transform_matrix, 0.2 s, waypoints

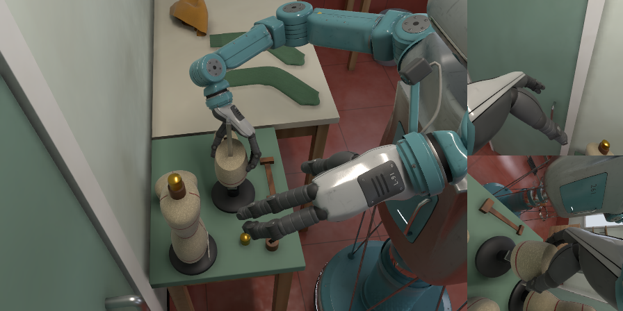R 494 -168 155, 32 43 -85, -86 50 -7, 78, tips 16 0 124, 24 92 125, 7 94 125. L 463 202 558, 59 -46 -67, -74 -64 -21, 96, tips 15 12 123, 21 -106 124, 4 -106 125. Base. Camera 535 466 967, -4 -62 -78, -99 12 -4
right matrix: -0.390 -0.864 0.317 0.494 -0.754 0.498 0.428 -0.168 -0.528 -0.072 -0.846 0.155; gripper: 0.078; thumb: 0.016 0.000 0.124; index: 0.024 0.092 0.125; middle: 0.007 0.094 0.125
left matrix: 0.332 -0.736 0.590 0.463 -0.615 -0.643 -0.456 0.202 0.715 -0.211 -0.666 0.558; gripper: 0.096; thumb: 0.015 0.012 0.123; index: 0.021 -0.106 0.124; middle: 0.004 -0.106 0.125
base: 0.000 0.000 0.000

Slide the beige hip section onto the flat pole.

right matrix: -0.384 -0.869 0.313 0.494 -0.757 0.490 0.432 -0.168 -0.528 -0.072 -0.846 0.121; gripper: 0.063; thumb: 0.017 0.030 0.123; index: 0.023 0.077 0.125; middle: 0.006 0.079 0.124
